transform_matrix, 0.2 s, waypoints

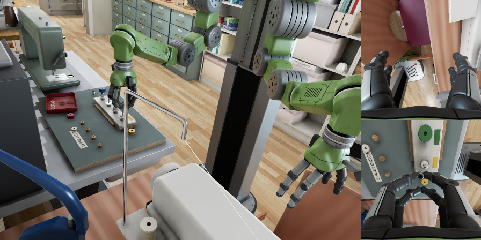R 480 -136 124, 1 0 -100, -100 2 -1, 8, tips 18 -12 146, 18 12 146, -18 6 144, -18 -6 144. L 332 527 181, 0 0 -100, 96 -28 0, 126, tips 18 74 147, 18 -74 147, -18 -74 147, -18 74 147. Base. Camera 904 659 625, -58 -63 -52, -78 61 12
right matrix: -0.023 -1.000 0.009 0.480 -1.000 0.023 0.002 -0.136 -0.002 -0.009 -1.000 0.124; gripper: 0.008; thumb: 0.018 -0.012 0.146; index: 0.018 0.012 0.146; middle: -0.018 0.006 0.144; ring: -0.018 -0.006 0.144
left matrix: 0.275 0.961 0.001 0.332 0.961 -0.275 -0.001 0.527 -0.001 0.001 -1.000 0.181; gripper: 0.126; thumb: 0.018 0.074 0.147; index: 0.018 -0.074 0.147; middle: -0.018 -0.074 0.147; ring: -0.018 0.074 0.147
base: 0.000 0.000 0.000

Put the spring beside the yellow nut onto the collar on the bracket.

right matrix: -0.022 -1.000 0.001 0.470 -1.000 0.022 -0.002 -0.143 0.002 -0.001 -1.000 0.119; gripper: 0.000; thumb: 0.018 -0.002 0.142; index: 0.018 -0.004 0.140; middle: -0.018 -0.003 0.139; ring: -0.018 0.003 0.139
left matrix: 0.275 0.961 0.000 0.332 0.961 -0.275 0.000 0.527 0.000 0.000 -1.000 0.181
